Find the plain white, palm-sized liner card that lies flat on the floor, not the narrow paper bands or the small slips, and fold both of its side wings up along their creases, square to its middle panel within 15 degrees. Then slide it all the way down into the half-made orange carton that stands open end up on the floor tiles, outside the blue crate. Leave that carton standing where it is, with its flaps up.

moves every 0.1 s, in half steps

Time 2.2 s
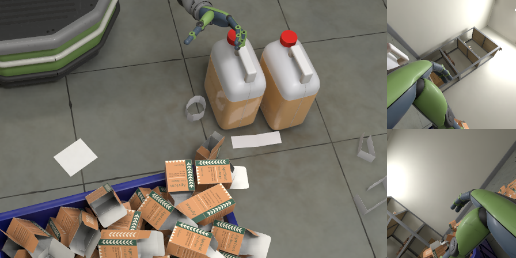C559 R375846437595491469468480407118t515472641i523610644m506610644e303772491 L547846521480483403404522516118t515527641i523390644m506390644e553786624

R500498500 L500498500m500501500
L493498499501502498500t500495502i500506500m500506500
L482498497502504494500t500489502i500512500m500512500
L465498490504508488500t500489502i500512500m500512500
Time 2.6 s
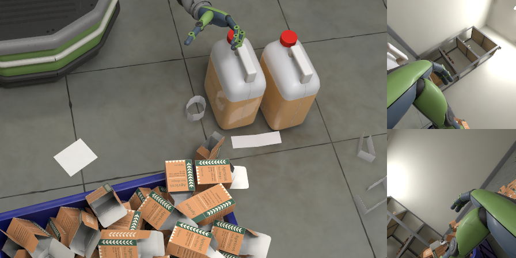C559 R376846437595491469468480407118t515472641i523610644m506610644e303772491 L545846521479484404404524517106t515519643i523399644m506399644e554786624

L447496484506512482500t500492503i500512500m500512500
L424496477508518476500t500490500i500512500m500512500
L408494472510522470500t500492499i500512500m500512500
L396494468511526466500i500511500m500511500
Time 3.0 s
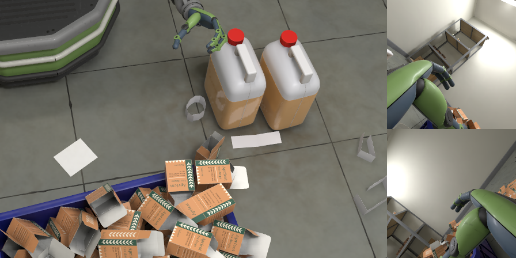C559 R376846437595491469468480407118t515472641i523610644m506610644e303772491 L532846517468493406411535528080t515508644i523414644m506414644e555784620

L392494467511528463500t500495500i500505500m500505500
L389494467511528463500t500492499i500503500m500503500e510482452
L387494466513528464500t500491500e508482451
L392496467513528464500t500498500
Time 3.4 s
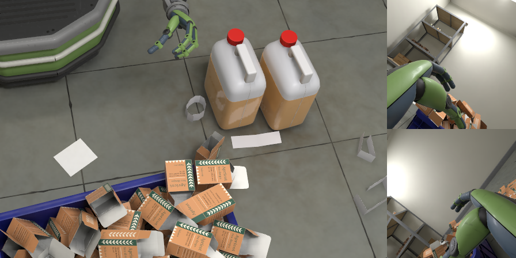C559 R376846437595491469468480407118t515472641i523610644m506610644e303772491 L512846511453508412426550544069t515503645i523418644m506418644e556782612

L397498466514528463500t500496501i500506499m500504499
L407504466514528463500t500499500i500501500m500501500
L417510466514528463500t500496501i500502500m500501500
L432520467513528464500t500499500i500497501m500498501
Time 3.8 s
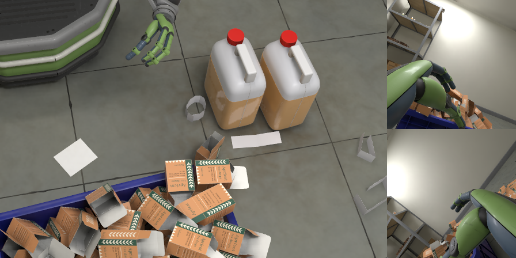C559 R376846437595491469468480407118t515472641i523610644m506610644e303772491 L498848507444524420443559557065t515501645i523421644m506420644e558777601

L443526469511526463500i500498500
L450530469513526464500m500499500
L453530469514526463500
L455530467514528463500
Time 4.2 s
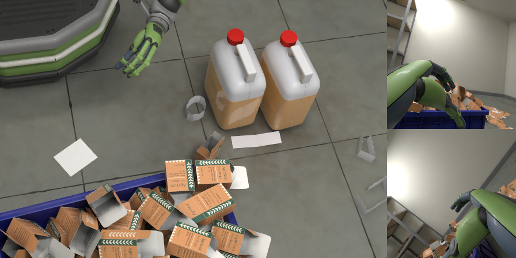C559 R376846437595491469468480407118t515472641i523610644m506610644e303772491 L487854501440544433469565570066t515500645i523419644m506419644e557773590

L455532467514528463500
L452532468513528464500
L452532468513526464500
L452532468513526464500
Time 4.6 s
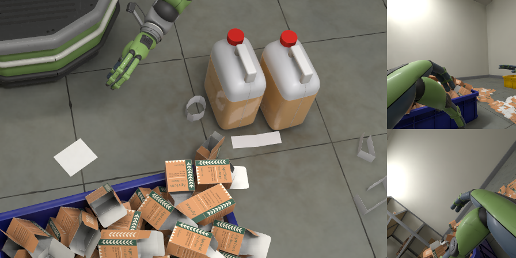C559 R375846437595491469468480407118t515472641i523610644m506610644e303772491 L480860497440559445492563577066t515500645i523419644m506419644e555767577

L452532468514526463500
L452532468514526463500
L450532466514526463500
L450532466513526464500e465478425
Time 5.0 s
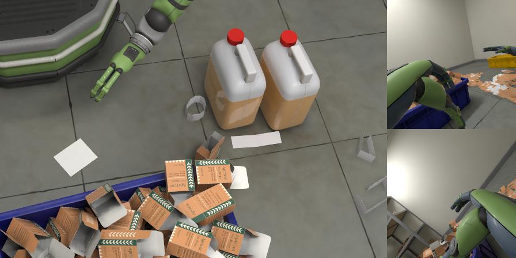C559 R375846437595491469468480407118t515472641i523610644m506610644e303772491 L472868491449576461520555581066t515500645i523419644m506419644e551763564

L449534468513528464500
L449534468512528461500
L449534468512526461500
L447534467512526461500
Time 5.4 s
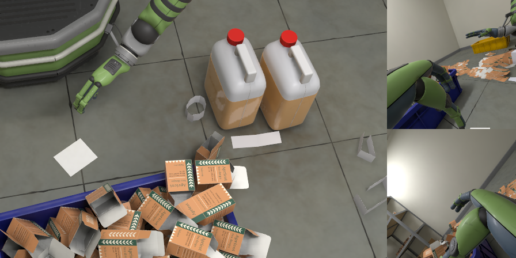C559 R375846437595491469468480407118t515472641i523610644m506610644e303772491 L464875486462589474544542580066t515500645i523419644m506419644e543759550

L448534470513526464500
L446534468513526464500
L449534468513526464500
L449532471513524464500
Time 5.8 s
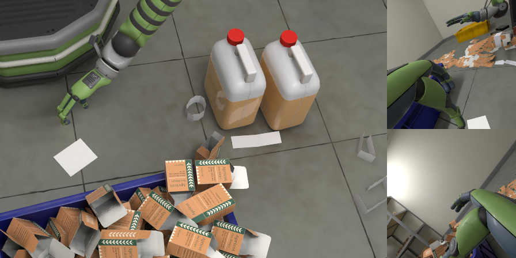C559 R375846437595491469468480407118t515472641i523610644m506610644e303772491 L456882482478596486563525574066t515500645i523419644m506419644e530754534

L455530473512522469500
L463522479510518475500
L475516486506512482500
L485508491501508488500
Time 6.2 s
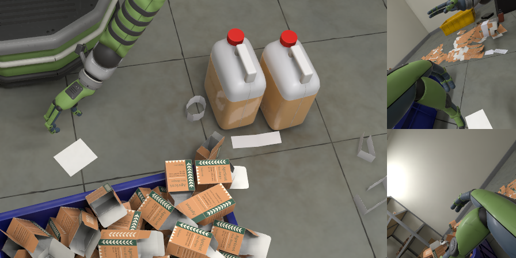C559 R375846437595491469468480407118t515472641i523610644m506610644e303772491 L451886478491599493572512568066t515500645i523419644m506419644e515750523

hold
L497500498500502497500
hold
hold
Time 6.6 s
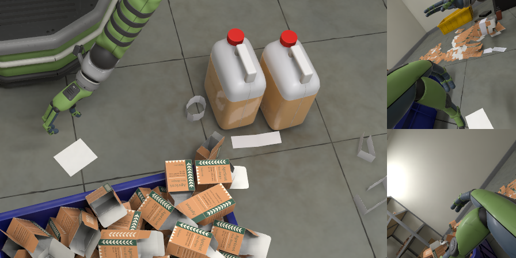C559 R375846437595491469468480407118t515472641i523610644m506610644e303772491 L450886478492599493573510567066t515500645i523419644m506419644e511749521

hold
R502502501 L502504501
R502516501e500518500 L502516501e502520501
R500532503e500536500 L502534501e502538501
R499552502e500554500 L499552502e502556501
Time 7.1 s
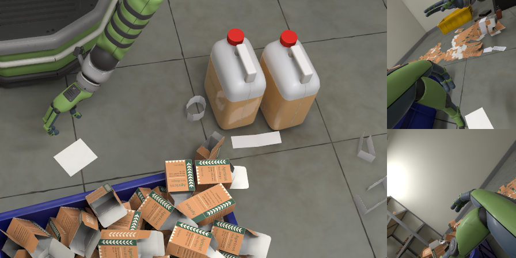C559 R376848437595491469468480407118t515472641i523610644m506610644e303774491 L450888478493599493573510567066t515500645i523419644m506419644e512752521

R500562500e502566501 L499562502e502566501
R500566500e504570501 L500566500e500570500
R500560500e502564501 L500560500e500562500
R500552500e500556500 L500552500e500556500
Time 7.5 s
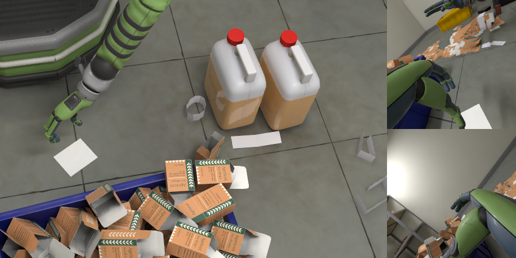C559 R376859437595491469468480407118t515472641i523610644m506610644e303785492 L450899478493599493573510567066t515500645i523419644m506419644e512763521

R500552500e500554500 L500552500e500556500
R500550500e500554500 L500550500e500554500
R500542500e501548498 L500544500e502548501
R499528502e498532499 L500528500e502532501
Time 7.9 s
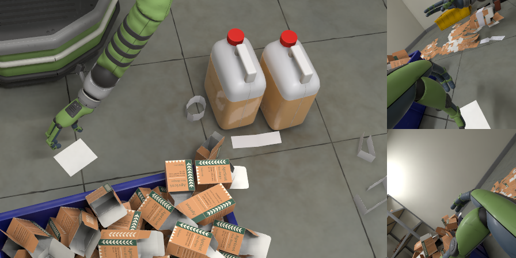C559 R375869437595491469468480407118t515472641i523610644m506610644e303794492 L450909478493599493573510567066t515500645i523419644m506419644e512772521

hold
hold
R502498501
hold
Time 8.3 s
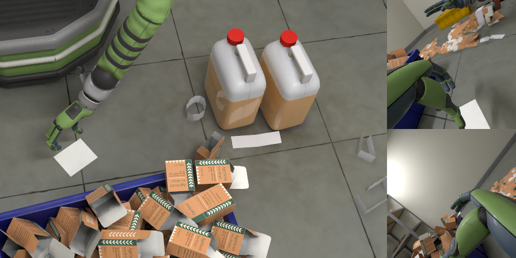C559 R375870437595491469468480407118t515472641i523610644m506610644e303796491 L450910478493599493573510567066t515500645i523419644m506419644e512773521

hold
L500502500
R500498500 L498514499501500498500
L498530496504500498500
L499558492506500495500
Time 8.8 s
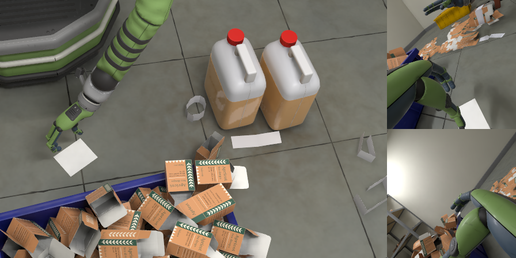C559 R375870437595491469468480407118t515472641i523610644m506610644e303796491 L450912478493600493574510567066t515500645i523419644m506419644e511775520

L500580487509500495500
L497598485509500495500
L497598485509498495500
L497584488506498495500
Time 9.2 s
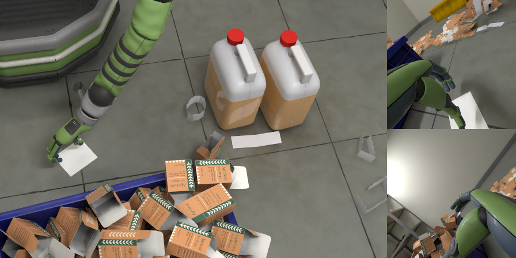C559 R375870437595491469468480407118t515472641i523610644m506610644e303796491 L450927476496600499574503568066t515500645i523419644m506419644e508789520

L500566490504500495500
L501546496502500497500
L501530498
L501518498
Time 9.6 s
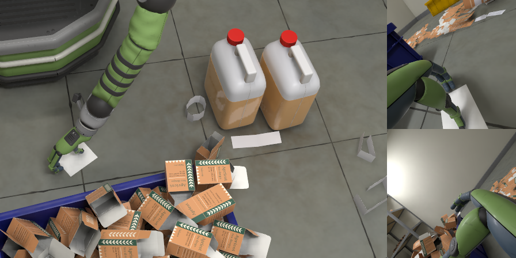C559 R375870437595491469468480407118t515472641i523610644m506610644e303796491 L450937475498600502574500568066t515500645i523419644m506419644e506799520

L500512500
hold
Lt500498500m500498501
Lt499497500
Li500498501
Lt499497500m500497501
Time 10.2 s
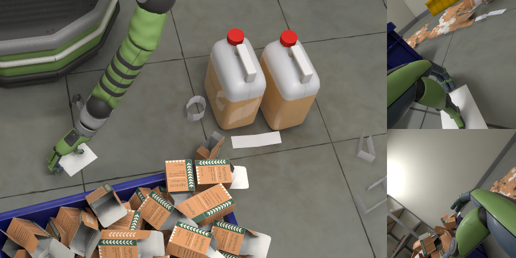C559 R375870437595491469468480407118t515472641i523610644m506610644e303796491 L450937474498600502573500568066t515501645i523420644m506420643e506800521

Lt500496501i500502501m500501501
Lt500495501i500505501m500504501
Li500505500
Li500505500m500505500
Lt500495501i500506500m500505500
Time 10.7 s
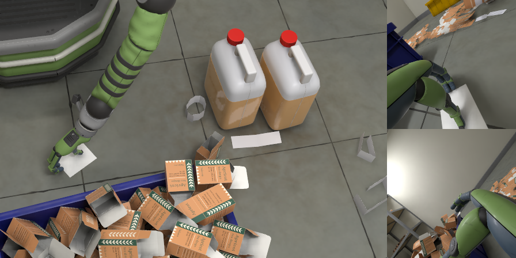C559 R375870437595491469468480407118t515472641i523610644m506610644e303796491 L449937474498600501573501568062t515500645i523423644m506423644e506800521

hold
Li500505500m499500500
Li499506500
hold
hold
Lt500495501i500506500m501500500
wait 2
Li499502499
hold
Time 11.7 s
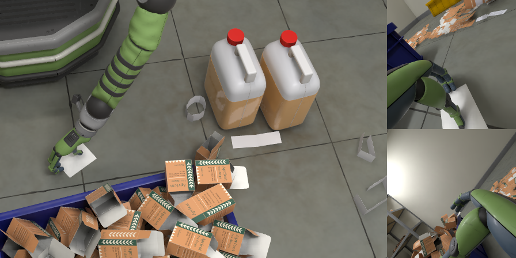C559 R375870437595491469468480407118t515472641i523610644m506610644e303796491 L449937474498600501573501568060t515499645i524425644m506423644e507800521

hold
Lt500498501m500501500
Lt500494501i499505499m500502500
Lt500492502i499506499m500503500
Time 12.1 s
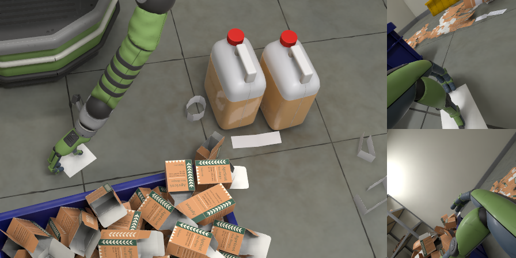C559 R375870437595491469468480407118t515472641i523610644m506610644e303796491 L449937474498600501573500568060t515499645i523425644m506423643e506800520

hold
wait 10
L505510506498500503500
L507508508494500505500
L508506509490500510500
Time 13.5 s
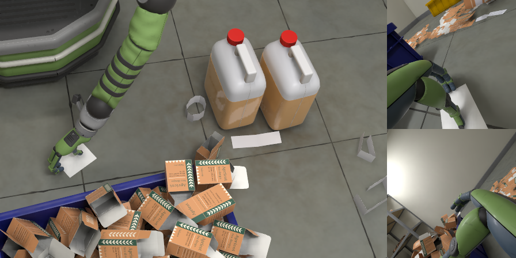C559 R375870437595491469468480407118t515472641i523610644m506610644e303796491 L450937474497600500573502568060t515498645i523425644m506423644e507800521

L508502509487500513500
L507502511485500516500
L508502509485500516500
L507502508486500515500
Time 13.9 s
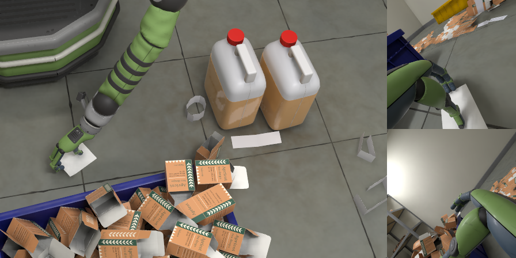C559 R375870437595491469468480407118t515472641i523610644m506610644e303796491 L450936474490599494573512568058t515498645i523425644m506423644e515805528

L507504508487500513500
Lt500494501
hold
L499506504
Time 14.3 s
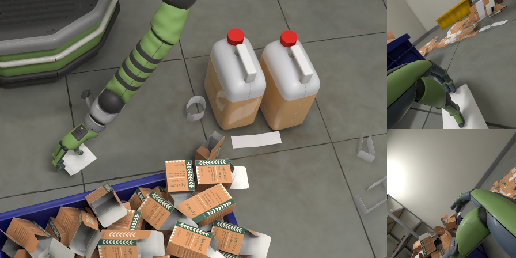C559 R375870437595491469468480407118t515472641i523610644m506610644e303796491 L451936475486598489572518567054t516496646i522430643m506423644e521810535

Lt499496501m500502499
hold
L498506503i500499500
L496502502500500500500t499498501i500497501m500501500
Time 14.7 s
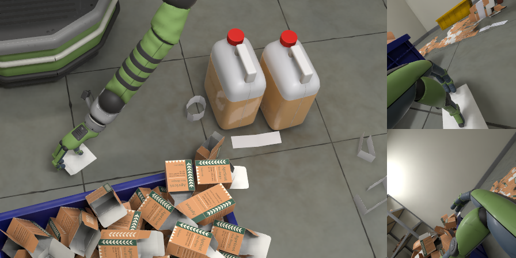C559 R375870437595491469468480407118t515472641i523610644m506610644e303796491 L451935475485598489572518567054t516496646i522430643m506423643e522810535

L493498499501500496500t499500500i501494501m500499500
L485494493503500492500t499501500i501492501m500498501
L478490486505502491500m500498500
L475488480503500492500
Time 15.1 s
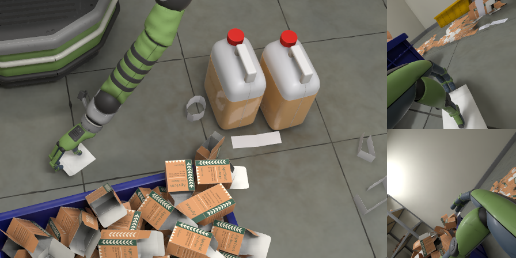C559 R375870437595491469468480407118t515472641i523610644m506610644e303796491 L449935474489599491572514567060t515497645i523422644m506422644e516805528

L476490479503500492500
L484494485
hold
hold
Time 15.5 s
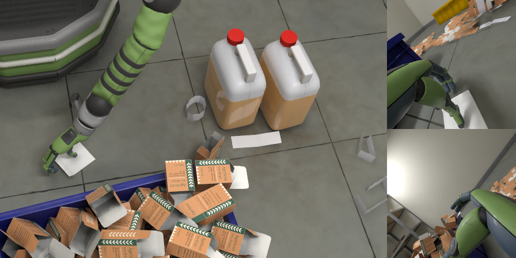C559 R375870437595491469468480407118t515472641i523610644m506610644e303796491 L446934471492599493573510568060t515497645i523422644m506422643e510801523

hold
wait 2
L496500495t500495500i500506499m500505500
L492502491501500498500i500506499
L487504485502500497500t500495500i500505500m500505500
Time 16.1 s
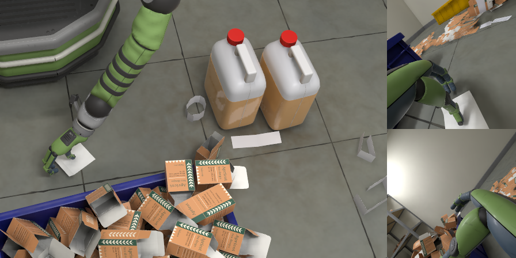C559 R375870437595491469468480407118t515472641i523610644m506610644e303796491 L445934470493599493573510568050t515492646i523427643m506426643e509802523

L484504485502498497500t500495500i500504500m500505500
L490506490t500495500i500504500m500505500
L495508496501498498500t500495500i500505500m500505500
L502510501t500495500i500504500m500505500
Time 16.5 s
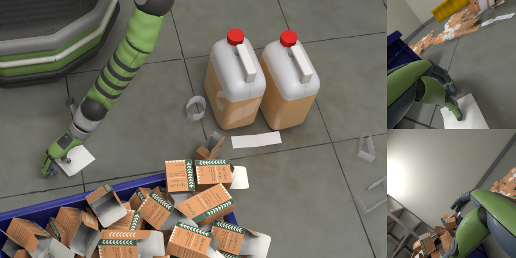C559 R375870437595491469468480407118t515472641i523610644m506610644e303796491 L444936468494600494572508568037t515484646i523432643m506432643e505802521

L504510505t500495500i500504500m500505500
L506506505t500495500i500504500m500505500
L507504508t500495500i500504500m500505500
L507502508t500495500i500504500m500505500
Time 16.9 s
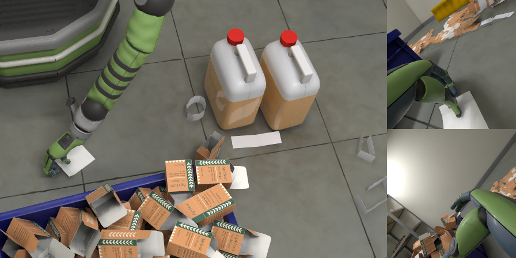C559 R375870437595491469468480407118t515472641i523610644m506610644e303796491 L445936469494600495572508569026t515479647i523437643m506439643e505802521

L507502508t500495500i500504500m500505500
L505504506t500495500i500504500m500505500
L505504506t500495499i500504500m500505500
L507504508t500495500i500504500m500499500
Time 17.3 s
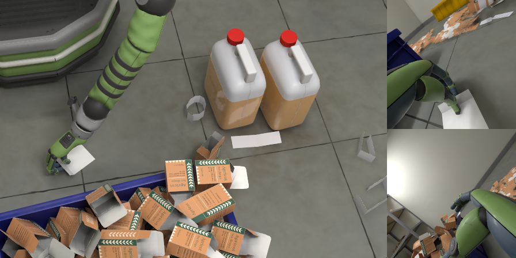C559 R375870437595491469468480407118t515472641i523610644m506610644e303796491 L446936470494600495572508569015t515473646i523442643m506444644e506802521

L507504508t500495499i500504500
L507504508498500503500t500495499i500504500
L507504508495500506500t500495499i500505500
L508504509493500509500t499495499i500505500
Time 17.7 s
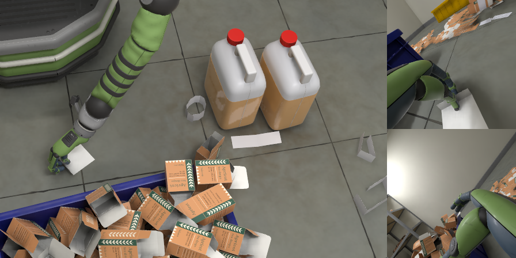C559 R375870437595491469468480407118t515472641i523610644m506610644e303796491 L447937471493600494572509568008t516467646i524446644m506441644e509803523

L508502509491500511500t499499500i499500500m500501500e553548549
L507502508489500511500t500495500i499502499m500502499e554552554
L505502506490500510500t501491499i498505497m500504498
L504502505492500507500t501488499i499508496m500504498
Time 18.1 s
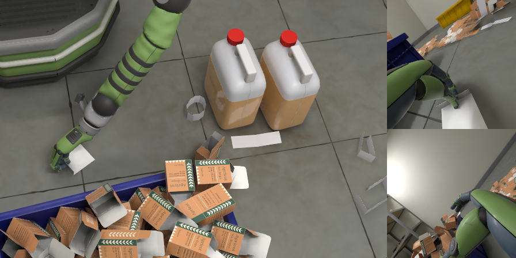C559 R375870437595491469468480407118t515472641i523610644m506610644e303796491 L448937472487598488571518568002t515462645i523447644m506444642e517809530

hold
Lt501489499i498510497m500504500
Li498511497
hold
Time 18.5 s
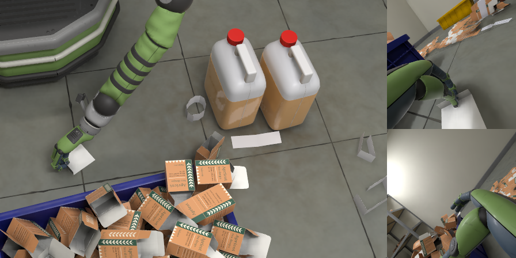C559 R375870437595491469468480407118t515472641i523610644m506610644e303796491 L447937472486598487571519568000t515460645i523448644m506446643e518811532

hold
hold
L502502501499502502500
L503502502494502508500t501488498i498510495m499503498
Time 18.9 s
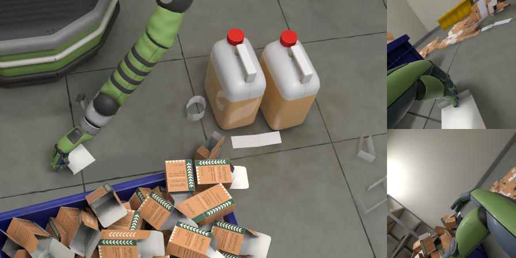C559 R375870437595491469468480407118t515472641i523610644m506610644e303796491 L447937472485598487571520567000t515460645i523448644m506446643e518812533

L505504504487500513500e533556559
L508506506478498521500e527554554
L508506506473498525500e511538534
L508504506477498523500e508532529
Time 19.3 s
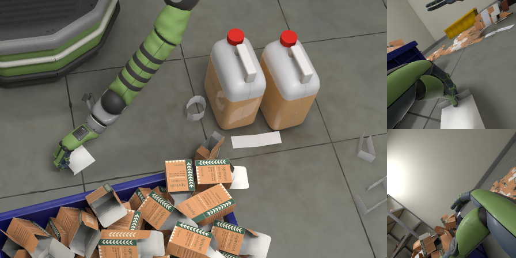C559 R375870437595491469468480407118t515472641i523610644m506610644e303796491 L448937472476595477568533565000t515459645i524448644m506446643e524819541

L508500503485494516500
L515500494495482506500
L525498487499470502500
L531496483499464502500
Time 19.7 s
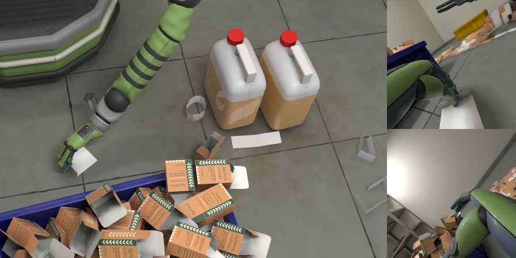C559 R375870437595491469468480407118t515472641i523610644m506610644e303796491 L450937471473592470561540569000t515459645i524448644m506446643e526825548

L534494486494464505500
L528492494481474511500t501490499i497511495m500505498
L520492503472484516500e504534544
L514490511463494522500
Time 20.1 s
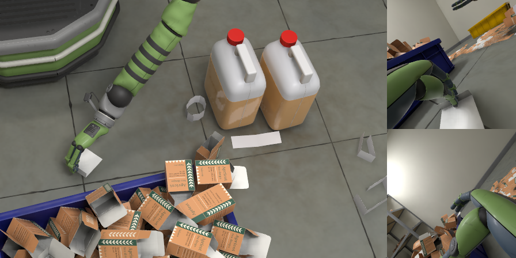C559 R375870437595491469468480407118t515472641i523610644m506610644e303796491 L455935469474586457545550574000t515459645i523448644m506446643e529832559

L509490515460500525500
L509492517458502525500
L507492518460502525500
L503494515470502520500
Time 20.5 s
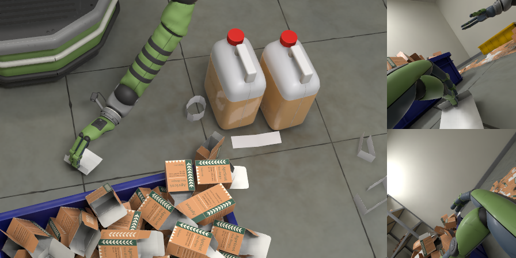C559 R375870437595491469468480407118t515472641i523610644m506610644e303796491 L456933470463570439536571560000t515459645i523448644m506446643e527837562

hold
L497500500502500497500
L495502494520500488500
L493502489532500479500
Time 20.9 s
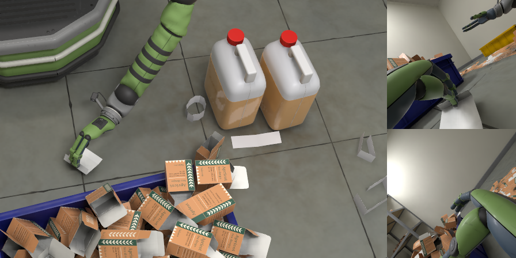C559 R375870437595491469468480407118t515472641i523610644m506610644e303796491 L456933470464572441537569562000t515459645i523448644m506446643e526838562

L493502487538500477500e522470494
L491502488540500475500
L491502488538502477500
L487502490537502478500e499454446
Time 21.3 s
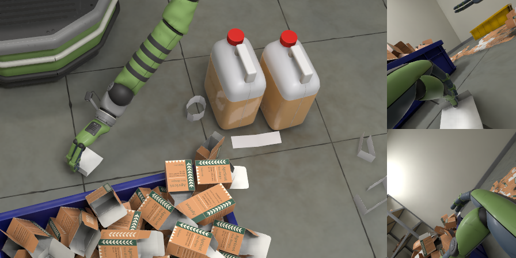C559 R375870437595491469468480407118t515472641i523610644m506610644e303796491 L456934469474586457545550574000t515460645i523448644m506446643e529834561

L489502489534502479500
L490502490533502480500
L495504491529500482500
L496502492520500488500
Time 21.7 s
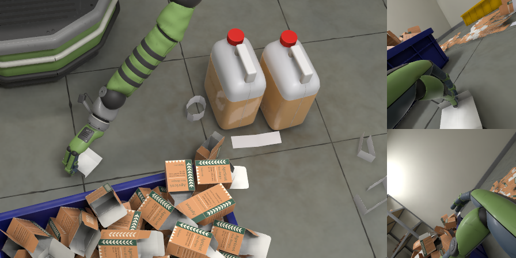C559 R375870437595491469468480407118t515472641i523610644m506610644e303796491 L454936468485596477551528582000t515460645i522449644m506446643e526820545

hold
L501498498504500495500
hold
L500498500
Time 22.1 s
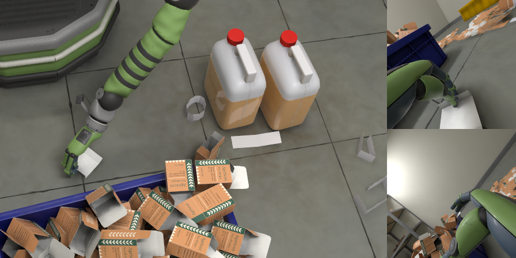C559 R375870437595491469468480407118t515472641i523610644m506610644e303796491 L454936468487597480551524582000t515460645i522449644m506446643e523815539

Li499510496m500505497
L500498500t501495500i499505499m500502499
L503494502t500501500i499500500m500499500
L505492504i499499500
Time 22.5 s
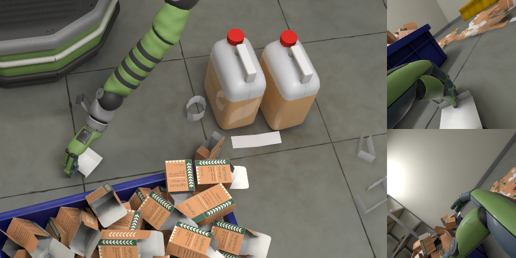C559 R375870437595491469468480407118t515472641i523610644m506610644e303796491 L455936468487597480551524582000t514461645i522448644m506445643e523815538

L506490505502500501500t500501500i500498499m500498500
L508490503503500502500t500502500i500498499m500498500
L510488500506502505500t500503501i500497500m500497500
L511488499507502508500t500514501i500491500m500491500
